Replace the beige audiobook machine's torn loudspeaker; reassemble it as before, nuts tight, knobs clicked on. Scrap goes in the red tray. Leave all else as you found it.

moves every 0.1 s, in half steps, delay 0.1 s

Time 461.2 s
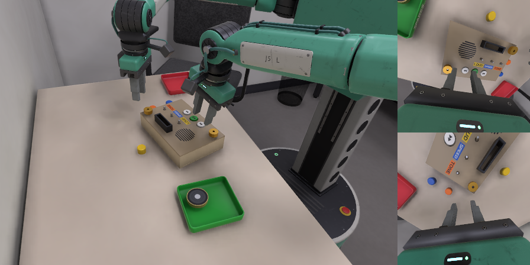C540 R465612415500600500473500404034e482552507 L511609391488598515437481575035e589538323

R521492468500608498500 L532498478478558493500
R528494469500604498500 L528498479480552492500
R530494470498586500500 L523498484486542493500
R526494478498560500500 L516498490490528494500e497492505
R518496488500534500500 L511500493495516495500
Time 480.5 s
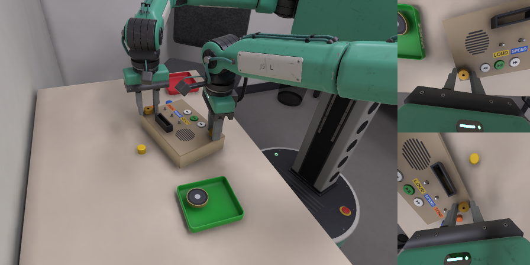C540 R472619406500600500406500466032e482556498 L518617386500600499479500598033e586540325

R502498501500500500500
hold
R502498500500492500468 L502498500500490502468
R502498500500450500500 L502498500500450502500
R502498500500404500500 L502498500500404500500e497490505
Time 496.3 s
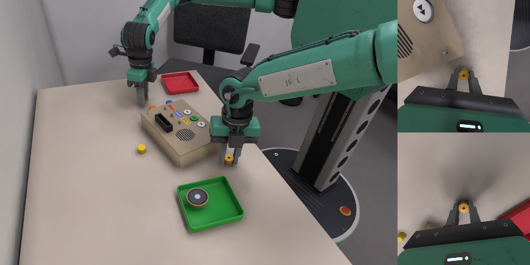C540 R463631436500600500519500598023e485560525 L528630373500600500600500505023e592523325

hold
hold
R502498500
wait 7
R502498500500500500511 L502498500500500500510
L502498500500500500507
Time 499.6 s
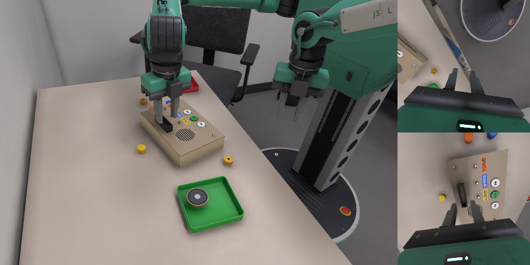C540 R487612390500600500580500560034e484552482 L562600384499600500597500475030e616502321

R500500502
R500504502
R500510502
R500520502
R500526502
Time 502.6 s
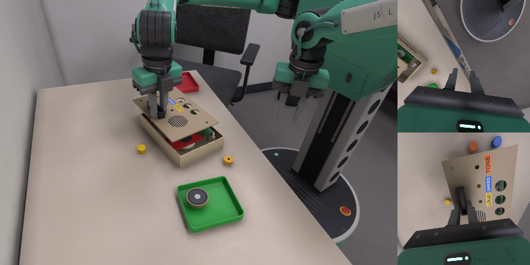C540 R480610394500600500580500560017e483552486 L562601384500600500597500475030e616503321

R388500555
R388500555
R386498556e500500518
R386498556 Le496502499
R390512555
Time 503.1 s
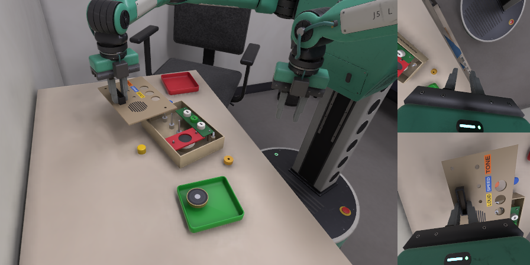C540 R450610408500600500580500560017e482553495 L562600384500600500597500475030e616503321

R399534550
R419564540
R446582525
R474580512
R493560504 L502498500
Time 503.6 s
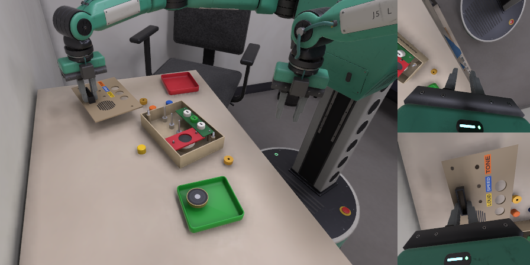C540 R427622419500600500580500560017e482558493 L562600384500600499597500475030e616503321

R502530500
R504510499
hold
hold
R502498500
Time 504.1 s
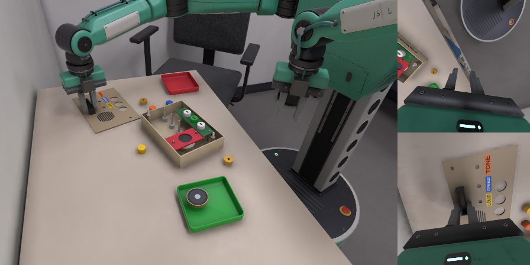C540 R425630420500600500580500560017e482563492 L562600384499600500597500475030e616503321

hold
hold
hold
R502498501500500500514
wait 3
R502496500
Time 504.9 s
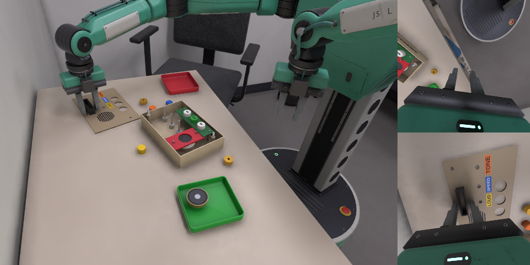C540 R425630420500600500580500560031e482563492 L562600384500600500597500475030e616503321

R504482499
R504466499
R510450498
R520442497
R545446491
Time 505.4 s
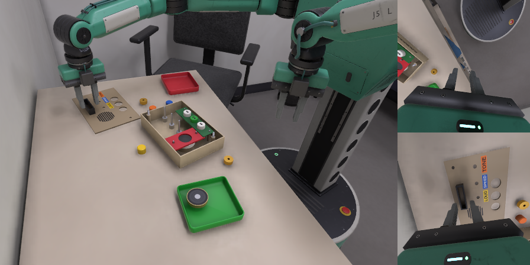C540 R426623419500600500580500560031e482561493 L562600384500600500597500475030e616503321

R575458487
R606474479e500486533
R624484475e500490527
R634490475e500494518
R634494475e500498508
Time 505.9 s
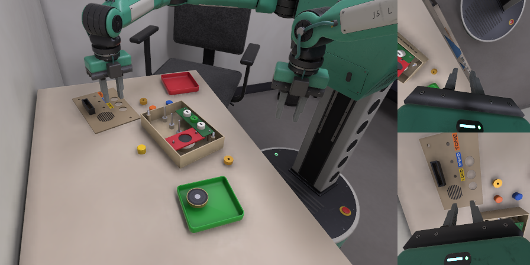C540 R450615414499600500580501560031e482556501 L562600384500600500597500475030e616503321

R633492473e500498500
R633492473e499496488 Le498502500
R635492472e499498480
R633492473e499500471
R627492474e500496465
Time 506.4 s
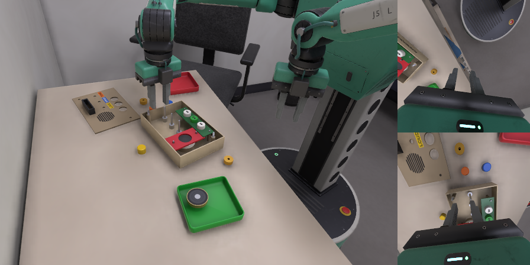C540 R483613408499600500580501560031e482554501 L562600384500600500597500475030e616502322

R616494477
R583504485
R549512491
R520514497
hold
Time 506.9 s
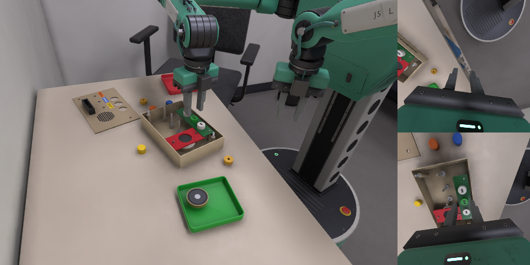C540 R505614403500600500580500560031e482554493 L562600384499600500597500475030e616503322

hold
hold
R502510500
R502520500
R502528501
R500524502
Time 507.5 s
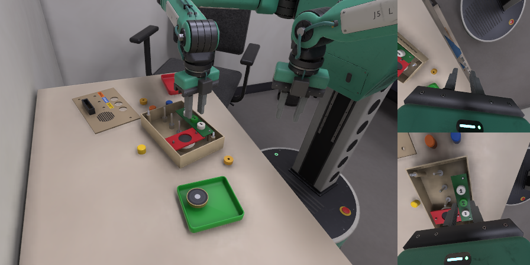C540 R505617403500600500580500560031e482556492 L562600384499600500597500475030e616503322

R502516501
hold
hold
R500498500
R500498500498500500488
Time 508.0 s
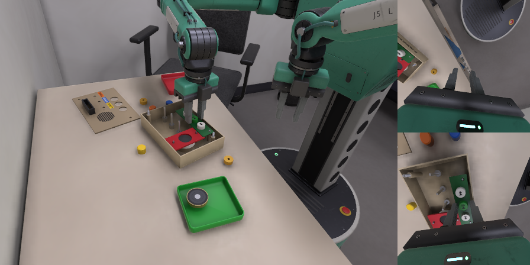C540 R505621403500600500580500560031e482558492 L562600384499600500597500475030e616503322

hold
R502498501500500500500
hold
R502496501
R502484501
R503468503
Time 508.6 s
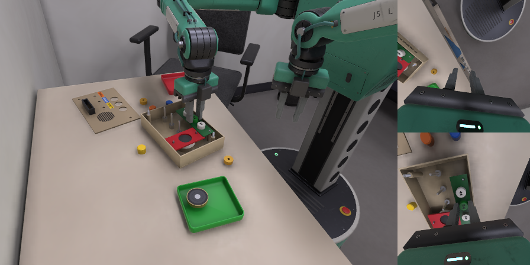C540 R505620403500600500580500560022e482558493 L562600384500600500597500475030e616503322

R506454509
R511450520
R522470542e500480533
R531496563
R542528581
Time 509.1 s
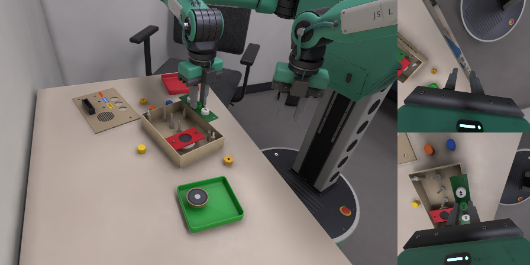C540 R508612409500600499580500560022e482553497 L562601384499600500597500475030e616503322

R543548586
R534566568
R522570542
R513560520
R505542505
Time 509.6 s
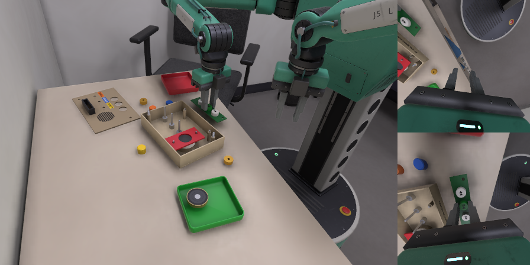C540 R516626426500600499580500560022e483560511 L562600384499600500597500475030e617503322

R502520501
hold
hold
R502500500500500500540
hold
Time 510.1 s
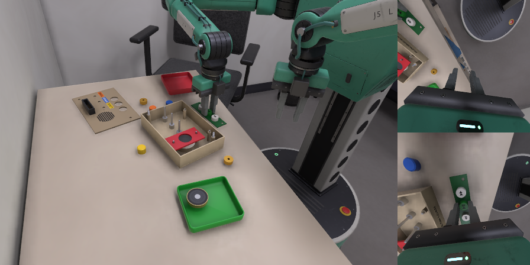C540 R516630426500600500580500560024e483563511 L562600384499600500597500475030e616503322

hold
hold
R502496500
R500484500e500486498
R500468500
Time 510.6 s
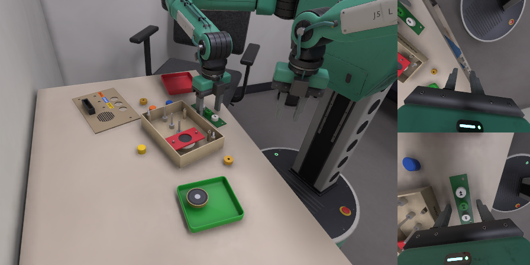C540 R516630426500600500580500560062e483563511 L562600384499600500597500475030e616503322

R499450496500506500500
R498442490500512500500
R493440481500520500500
R489444470500530500500
R478452450500552500500
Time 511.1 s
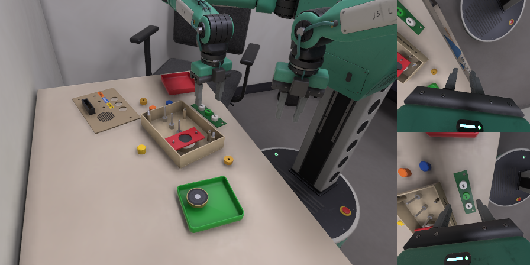C540 R515617423500600499586500551062e483557510 L562600384500600500597500475030e616503322

R469460429500572500500e497480435
R459478413500588498500e499486424
R457492403500598498500e501494418
R454504402500604500500e506504410
R454504402498602500500e510506409
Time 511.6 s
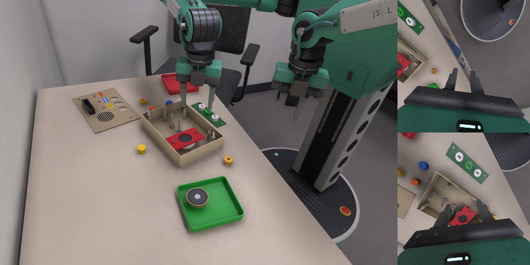C540 R505611402501600500598499481062e482553494 L562600384500600499597500475030e615502321

R458504407498596500500e512506419
R465504420498584500500e514506427
R475514446498558500500e511506450
R485518471499532502500e507508470
R494512491499512502500
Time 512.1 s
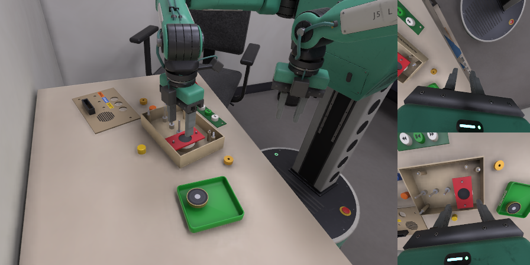C540 R496613383501600500562500422062e485554475 L562601384500600500597500475030e616503322

hold
R502500501
hold
R502500500500500500500
hold
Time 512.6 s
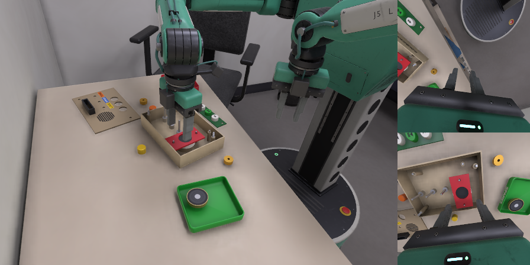C540 R496615382500600500560500420062e485554474 L562600384499600500597500475030e616503322

R500508502
R500524502
R500538502
R502542501
R502532501
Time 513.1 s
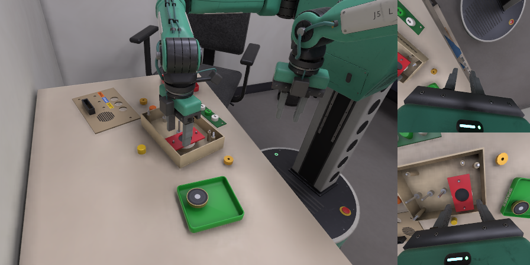C540 R495620382500600500560500420062e485557474 L562600384499600500597500475030e616503322

R500514502
hold
hold
hold
R502500500500500500460
R502498500500500500460
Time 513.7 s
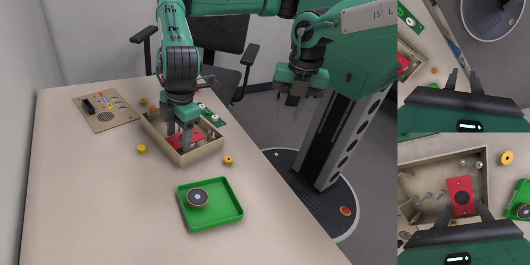C540 R495624382500600500560500420062e485559474 L562600384499600500597500475030e616503322

R502498501500500500460
R500498502500500500490
R500490502500500500490
R500474502500500500490
R496458501
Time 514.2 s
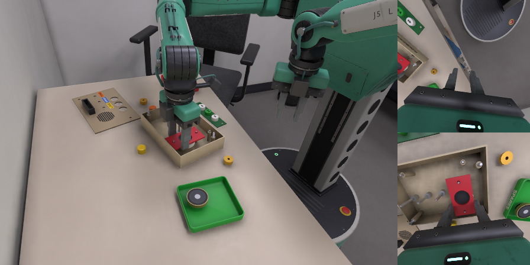C540 R495623382500600500560500420050e485559474 L562600384499600500597500475030e616503322

R484446502
R458450504e499476504
R424466508e498482511
R396482510e499490504
R379494510
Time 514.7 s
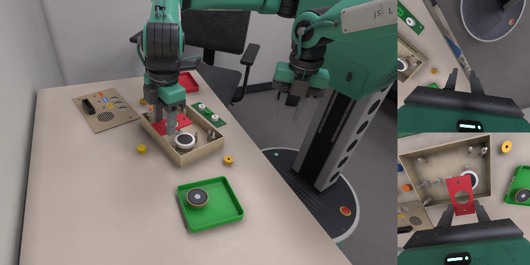C540 R484612383500600500560500420050e485554475 L562600384499600500597500475030e616502322

R375508509
R381530509
R403556506
R433580503e510540471
R462584503e508540480 Le497506497
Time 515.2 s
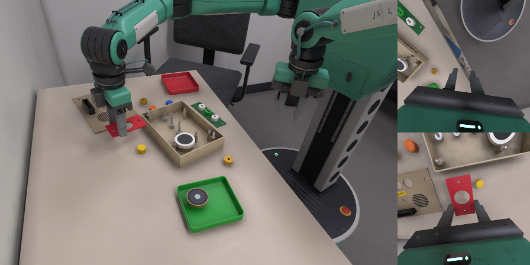C540 R455620385501600500560499420050e486558472 L562600384499600500597500475030e616502322

R486564501
R500538502
R502512500
hold
hold
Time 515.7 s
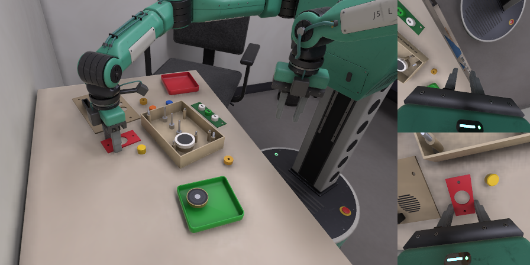C540 R451632385500600500560500420050e487564470 L562600384499600500597500475030e616503321

hold
R502500501498500500513
hold
hold
hold
R500492502
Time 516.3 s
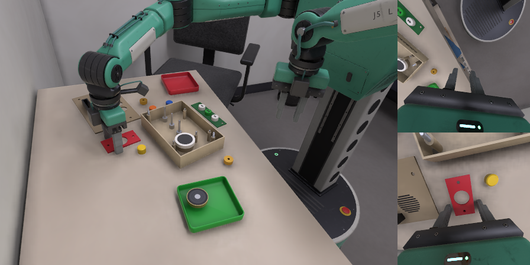C540 R452632385500600499560500420063e487564470 L562600384499600500597500475030e616503321

R500478502
R507460503
R517444502
R533440500
R551444500e496470511 Le498506499
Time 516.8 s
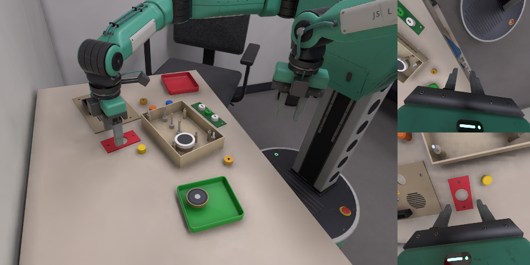C540 R453624385500600499560499420063e486561472 L562600384500600500597500475030e616503321

R579456502e494474518
R605470502e495486522
R624480502e496494511
R628484501e499490504
R624486502
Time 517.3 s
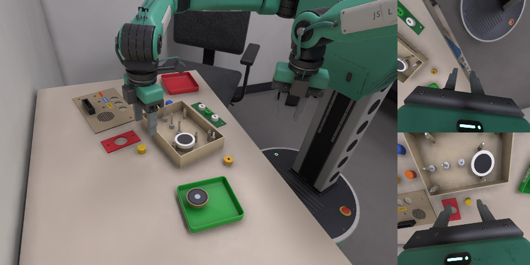C540 R477615385499600499560500420063e484555477 L562600384500600500597500475030e616503321

R613486500
R588494500
R558508501
R527514502
hold
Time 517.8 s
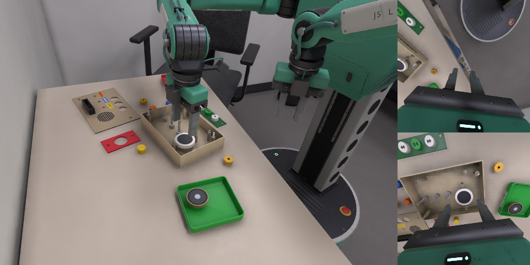C540 R499614385499600499560500420063e485554477 L562600384499600500597500475030e616503321

R502500501
hold
hold
R500508500
R500520500
R502536500
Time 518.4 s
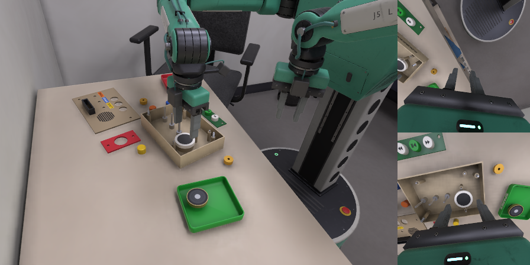C540 R500616385500600499560500420063e485555477 L562600384499600500597500475030e616503321

R502546500
R502542501
R500528502e501508496
R500512502e501502496
hold
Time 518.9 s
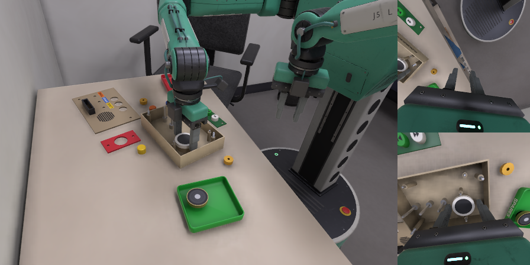C540 R500626385500600499560500420063e485560476 L562601384500600500597500475030e616503321

R502498501
hold
R500498502500500500488
hold
R502498500
